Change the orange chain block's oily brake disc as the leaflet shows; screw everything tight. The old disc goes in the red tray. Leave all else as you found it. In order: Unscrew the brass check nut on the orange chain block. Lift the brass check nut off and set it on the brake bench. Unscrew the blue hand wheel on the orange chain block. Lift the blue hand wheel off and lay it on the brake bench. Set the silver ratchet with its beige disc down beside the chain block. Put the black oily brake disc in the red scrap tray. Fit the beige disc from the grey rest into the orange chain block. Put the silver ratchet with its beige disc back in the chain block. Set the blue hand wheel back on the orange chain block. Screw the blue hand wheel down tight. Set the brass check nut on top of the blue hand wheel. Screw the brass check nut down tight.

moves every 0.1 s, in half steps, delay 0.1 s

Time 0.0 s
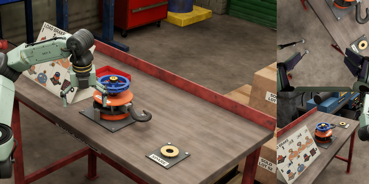C527 R468695600505599513599494514120e393677627

hold
R500494500
R500480500e500482500
R500464500e500464500
R500452500e500454500
R500456500e500456500
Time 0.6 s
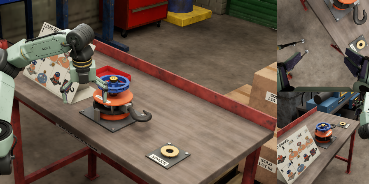C527 R468690600505599513599493514120e393673627

R500462500e498458500
R500480500e499474502
R500492500
hold
hold
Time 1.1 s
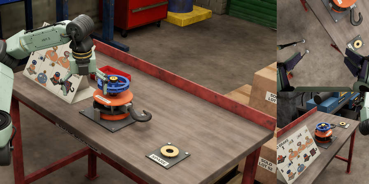C527 R468683600505599513599494514120e393665627

hold
hold
B502499504
B508496513
B516493527
B525490541
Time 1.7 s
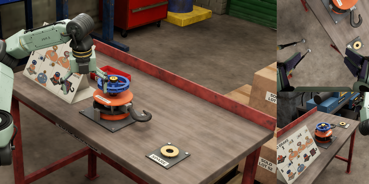C527 R468683603505599513598493516120e393665628

B532487553
B538485562
B542484568
B545483574
B546482575
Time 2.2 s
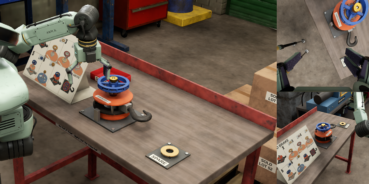C527 R469683632501599513592493539120e389665638

B545483574
B542484570
B537485562
B533487554
B526490543
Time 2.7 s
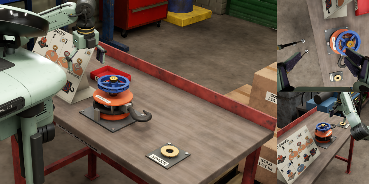C527 R463683658498599513580494559120e384665646

B518492531
B510495517
hold
hold
hold
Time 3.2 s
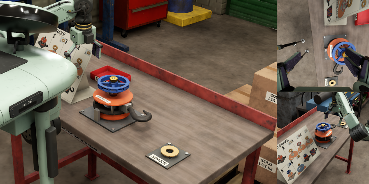C527 R459683667497599513576494565120e382665649

hold
hold
hold
R512504505498512500460
R525508510497530503460e524506521
R550516520493556506460e544510536
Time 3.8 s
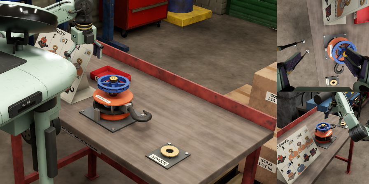C527 R461684667498599512580494560118e382665650

R571524530491578506460e564518550
R587532536489596505460e579528561
R590536537489602505460e582528554
R585540534490600502460e569516536
R573542529492590500465e561520530
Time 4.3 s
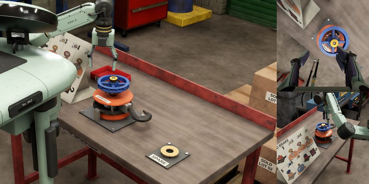C527 R481691675498600504599502487076e399670663

R550536520493566498500e535514518
R528528512497544497500e512504505
R510514506500522498500e500496498
R502504501
hold
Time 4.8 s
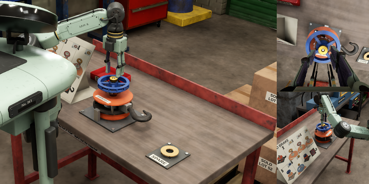C527 R490698679500600500584500446046e408672666

hold
R498508499
R498516499
R500524498
R500524500
R500524500
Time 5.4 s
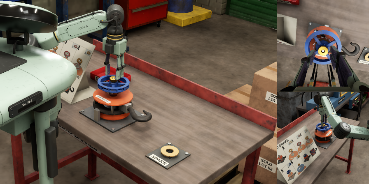C527 R490701679500600500584500446046e407674667

R500518500
R500510500
Re495496497
hold
R500500500500500500460
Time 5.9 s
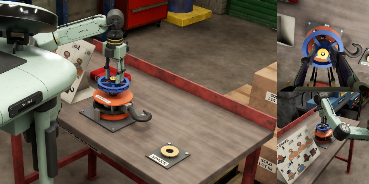C527 R490705679500600500584500446046e406675667

R500500500500500500460
R500500500500500500460
R500500500500500500461
hold
hold
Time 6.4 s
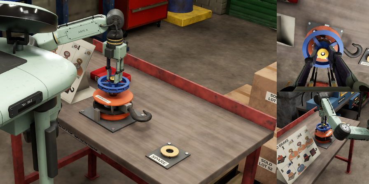C527 R490705679500600500584500446032e406675667

hold
hold
hold
hold
R500500500500480500500
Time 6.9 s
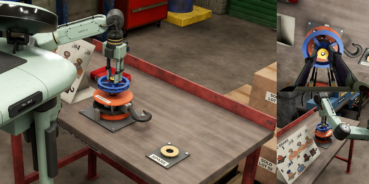C527 R490705679500600500584500446031e406675667

R500500500500460500500
R500500500500436500500e490474486
R500500500500418500500
R500500500500402500500e490458476
R500500500500390500500e494476485
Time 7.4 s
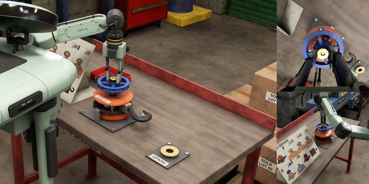C527 R490705679500600500600500493031e404669664

R500500500500384500500e498488492
R500500500500386500500e500500500
R500500500500382500500e500502500
R500500500498390500510e502500500
R500500500500430500505
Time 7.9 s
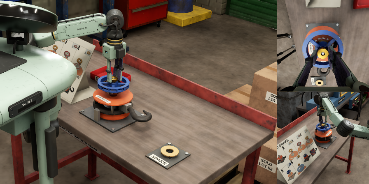C527 R490705679500600500557500582031e404668663

R500500500500474500500
hold
R504500499
R531500490
R553498481
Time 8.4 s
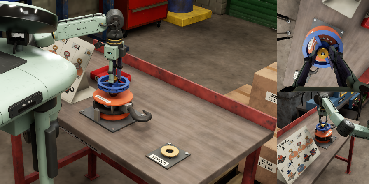C527 R490705679501600500539500592036e406667663

R542500477
R507500486e506512509
R466500502e476530510
R439500521
R424500527
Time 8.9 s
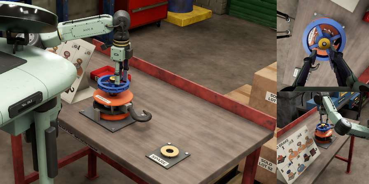C527 R495704676501600501539499592038e408669665

R428500526
R456500521
R489500515
R531500500e530486505
R560500483e551480508
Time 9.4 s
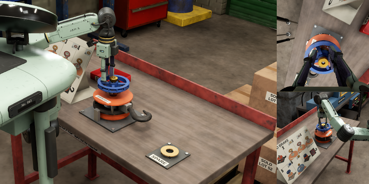C527 R483704683501600500539499592036e400673664

R573500469e563482511
R568500468e558486510
R541500475
R506500482
R468498502
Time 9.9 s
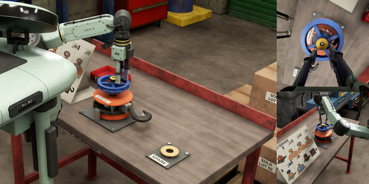C527 R497704676500600500539500592036e411670666

R441500521
R422500528e439512486
R426500527e442510484
R452500524
R489500515
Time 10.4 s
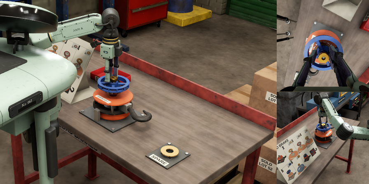C527 R483704681501600501539499592036e398673663

R531500500
R560500483
R571500470e560480510
R570500468
R541500475
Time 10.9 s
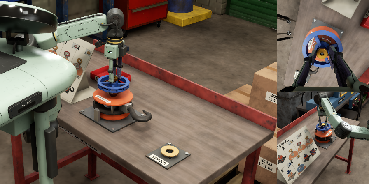C527 R494704678500600500539500592036e410670666

R504500484
R466498502
R441498519e448508490
R426498527e439510486
R426500527e445512487
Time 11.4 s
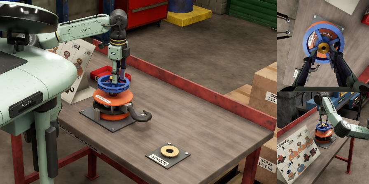C527 R490704678501600501539499592037e402671664

R454500524
R487500516
R528500497
R553500481
R543498481
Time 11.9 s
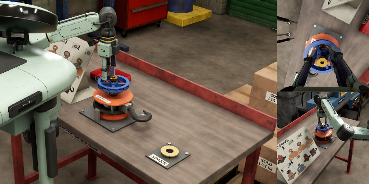C527 R484704682501600500539500592036e400673664

R517500494
hold
hold
R530500488e523488500
R554500476e546482503
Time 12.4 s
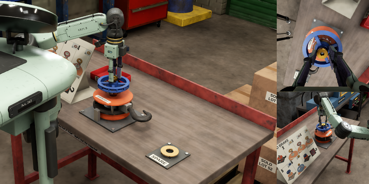C527 R490704680500600500539500592037e407671666

R543500475
R508500484
R466498502
R441498519
R424500527e439512488
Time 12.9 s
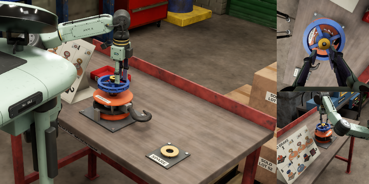C527 R495704676501600501539499592038e409670666

R426500527e445510487
R454500522
R489500515
R531500499
R553500483
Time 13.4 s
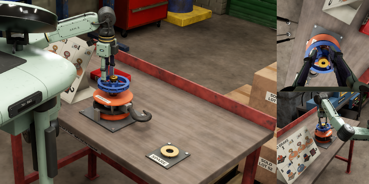C527 R482703682501600500539499592036e399673664

R540500480
R516500488e512490499
hold
hold
hold
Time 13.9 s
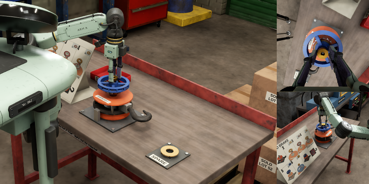C527 R490703679500600500539500592036e405671665

R500500500500500500464
hold
hold
hold
hold
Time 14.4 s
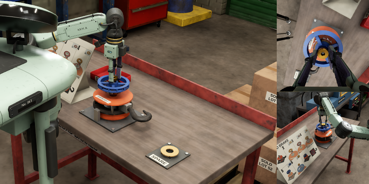C527 R490703679500600500539500592032e405671665

hold
hold
hold
R500498500
R500494500
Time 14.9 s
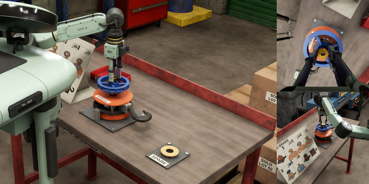C527 R490703679500600500539500592031e405671665

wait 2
R500496500
R500500500500492500500
R500500500500452500500
R500500500500408500500
R500500500500384500500e497476486
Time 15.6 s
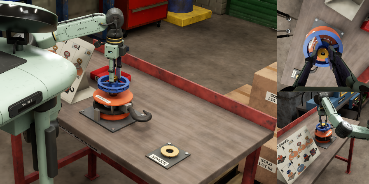C527 R490703679500600500526500597031e404670664

R500500500498378500500e500490494
R500500500498380500500e501496498
R500500502498380500500e502500500
R500498502498378500500e502498500
R500496502498378500500e502496500
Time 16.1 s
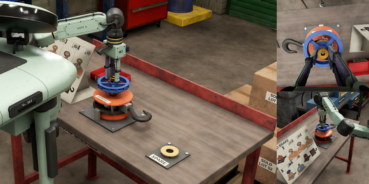C527 R490703679500600501421500561031e404666662

R500496500500380500500e500502502
R500496500500390500500e500502502
R500496500500426500500
hold
R500500500500496500500e500506502
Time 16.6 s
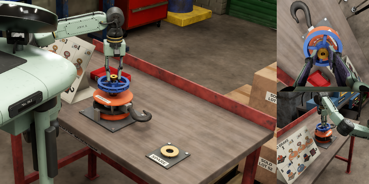C527 R490702679500600500402500479031e404666662

hold
hold
R498486500500502500500
R494476500500506500500
R473472500500524500500
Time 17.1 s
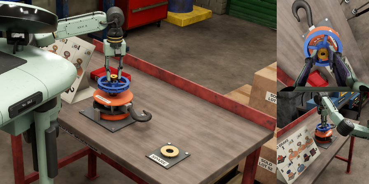C527 R490701679500600500402500480031e404666662

R449478502500544500500
R421490505500564500500e441536496
R399504507500580500500e419536483
R392524506500586502500e407530468
R394540504500590502500e404528456
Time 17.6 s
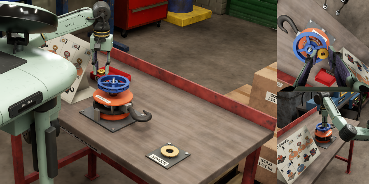C527 R474698680501600500403501524031e392672660

R404558503500592502500e408520447
R413574505500592500500e416522445
R425588504500592500500e427528448
R441596502500590500500e441530455
R457604502500592502500e457548476
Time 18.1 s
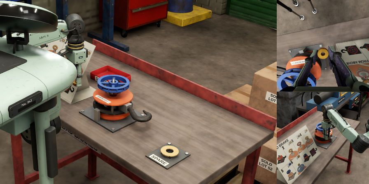C527 R448717681501600500459500591031e366681645

R471604501500586502500e468554487
R484594500500576500500e479540491
R492570500500558500500e486526493
R498546500502536500500
R500532500502518500500
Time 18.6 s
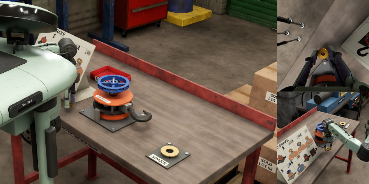C527 R442741681500600500524500597031e361692643

R500524500
R500518500
hold
R500502500
hold
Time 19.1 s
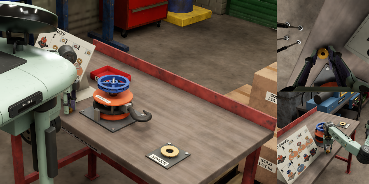C527 R442745681500600500528499596031e361694643

hold
R500502500500500500510
R500502500500500500509
hold
hold
hold
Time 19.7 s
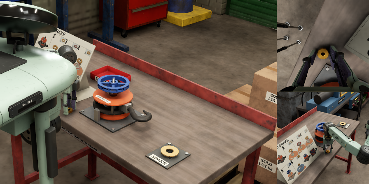C527 R442745681500600500528500596040e361694643

hold
R500492500
R500478500500504500500
R498450500500522500526
R500422500500548500500e509456496
R504396501500574500500e515434494
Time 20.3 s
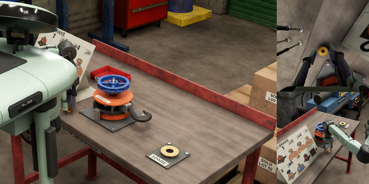C527 R442738681500600500538499593042e361693643

R513380501500588500500e527442508
R529378499500594500500e539442517
R549386498500594500500e554440528
R573398494500596500500e573452546
R593416493500596500500e590472564
